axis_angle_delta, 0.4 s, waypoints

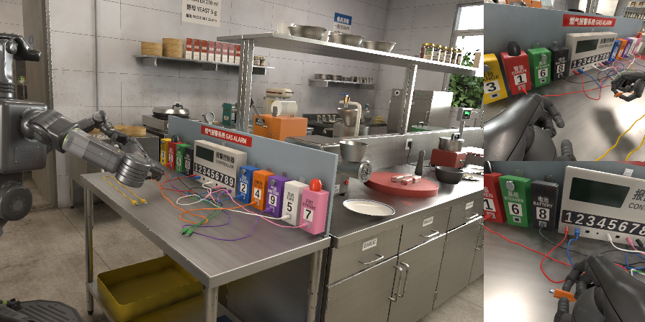R 491 -296 54, 30 36 -89, 80 -60 2, 0, tips 17 35 106, 19 56 107, 6 43 66, -10 40 59, -21 40 53. L 580 -22 138, -47 -47 -74, -71 71 0, 10, tips 17 -29 107, 17 -65 108, 6 -43 75, -10 -40 67, -22 -39 59. Base. Camera -823 -1369 526, 88 42 -21, 44 -89 6

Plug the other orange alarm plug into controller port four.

right position: 2.6 -4.1 0.1; rotation: -0.18 -0.02 -0.98 26.7; gripper: 0.0; thumb: 0.3 1.8 -1.1; index: 0.3 -1.6 -1.1; middle: 0.0 0.1 -0.2; ring: -0.1 0.1 -0.2; little: 0.0 0.1 -0.2
left position: 0.0 0.0 0.0; rotation: 0.96 0.22 -0.17 0.1; gripper: 1.0; thumb: -0.1 0.0 -0.1; index: 0.0 0.0 0.0; middle: 0.0 0.0 0.0; ring: 0.0 0.0 0.0; little: 0.0 0.0 0.0
base: 0.0 0.0 0.0
